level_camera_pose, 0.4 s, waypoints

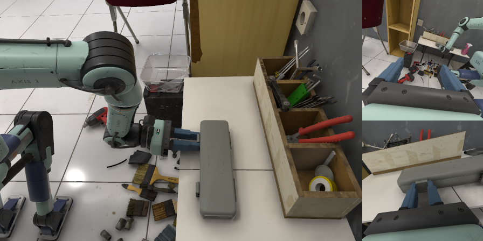R 8 568 427, 98 17 -5, -5 0 -100, 27. L -708 386 727, 98 20 -3, -1 -9 -100, 94. Camera 933, -4 74 67, 100 6 0
R502642357598517495495500400027 L323597432598520497499491400094

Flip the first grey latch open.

R501642356593537495495500400000
